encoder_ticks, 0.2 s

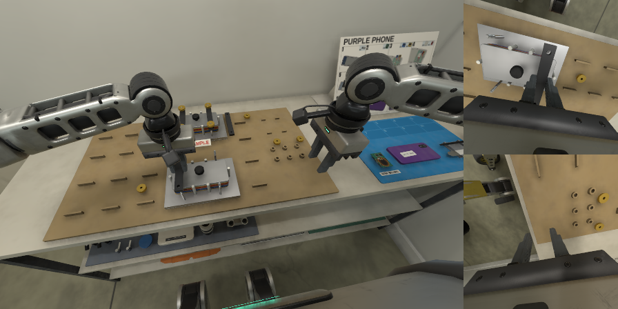R joints 76 71 -78 127 85 -92 -34, 343 -270 134, 0 0 -100, 100 0 0, 36. L joints 76 29 -83 105 79 -94 75, 406 79 103, 0 0 -100, 0 100 0, 19. Torso joints 367. Base. Head -10 50. Camera 116 -13 476, 63 -11 -77, -17 -99 0
2912,2852,1159,3494,3018,1005,1657,36,2914,2382,1107,3245,2941,981,2899,19,367,0,0,2048,1938,2616

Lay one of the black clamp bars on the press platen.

2912,2852,1159,3494,3018,1005,1657,36,2908,2382,1104,3244,2935,986,2897,0,367,0,0,2048,1938,2616
